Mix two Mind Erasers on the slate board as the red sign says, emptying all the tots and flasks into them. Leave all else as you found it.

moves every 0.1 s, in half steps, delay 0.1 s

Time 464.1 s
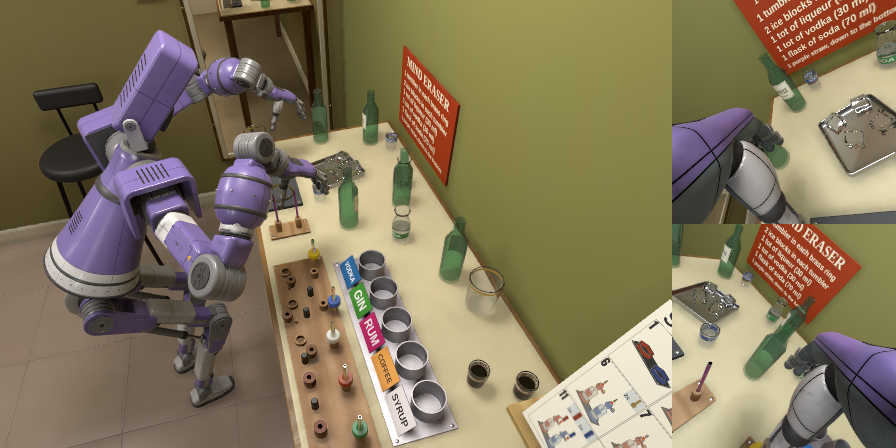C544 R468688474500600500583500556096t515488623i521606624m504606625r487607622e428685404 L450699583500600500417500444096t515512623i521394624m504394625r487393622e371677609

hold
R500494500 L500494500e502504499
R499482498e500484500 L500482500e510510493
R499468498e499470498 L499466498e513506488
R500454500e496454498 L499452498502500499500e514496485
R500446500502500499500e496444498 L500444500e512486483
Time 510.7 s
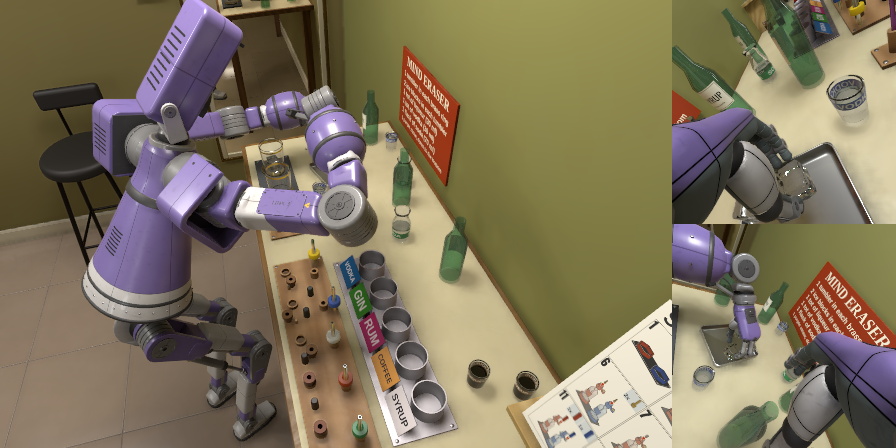C544 R494674499501600500544499590096t515488623i521606624m504607625r487607622e498645406 L491731559500600499439500579041t515481625i524424625m507425626r490459566e409685561

L501508502t500496500i500505500m500506500
L500502500t500496500i500505500m500506500
Lt500500499i500505500m500501500
Lt500496499i500501500m500502499
Lt501489498i500502499m499504498r500500499
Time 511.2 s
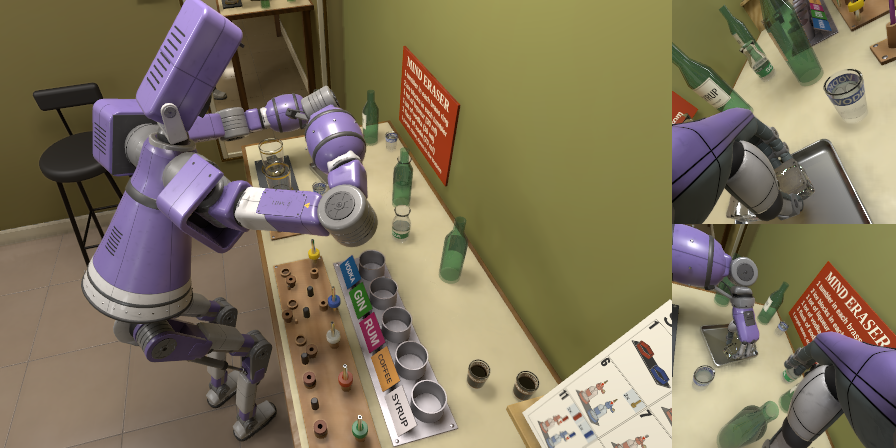C544 R494674499500600500544499590096t515488623i521606624m504607625r487607622e498645405 L491733559500600500439500579034t515479625i524431626m507431626r490459566e409686560

Lt501484497i499504499m499507498r500500497
Lt501484496i499506498m500507497
Li499507498m500508497r500500497
L500498500t501486497i499508498m500509497r500500497
L500490500
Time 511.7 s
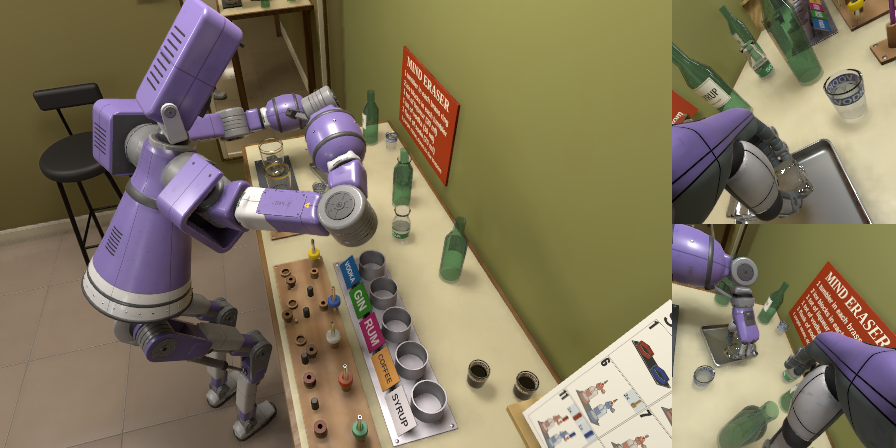C544 R494674499500600500544499590096t515488623i521606624m504607625r487607622e498645405 L491733559500600500439500579031t515476624i524430625m506431625r490459562e409686560

L498478501i499507499r500500497
L490462503
L475450506500498500500t501485497m500508498r500499497
L453442510501494502500
L434436515501492502500
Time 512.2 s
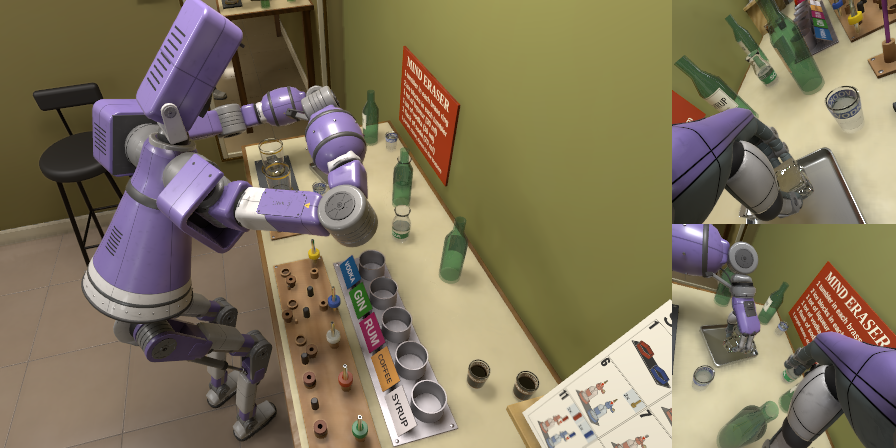C544 R494674499500600501544499590096t515488623i521606624m504607625r487607622e498645405 L488724560500600500438500578031t515477624i523430625m507431626r490459558e406685564

L423434517500494500500m499508497r500499499
L419432518500494500500
L416436520498494501500
L410442522498494501500e419484535
L405456523498496501500e413486530
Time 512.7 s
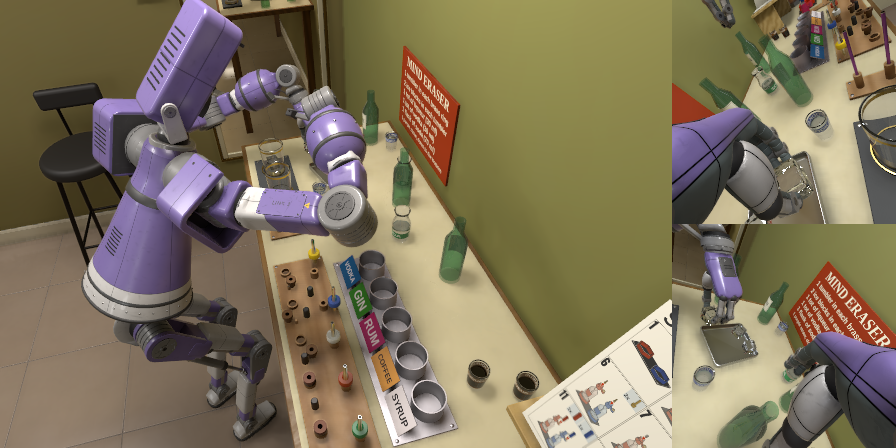C544 R494674499500600501544499590096t515488623i521606624m504607625r487607622e498645405 L467707565500600501433499574031t515477624i523430625m506431625r490458556e387684575

L401468524498496501500
L399482525498494501500
L401494524498494501500
L419506518498494501500
L436516515
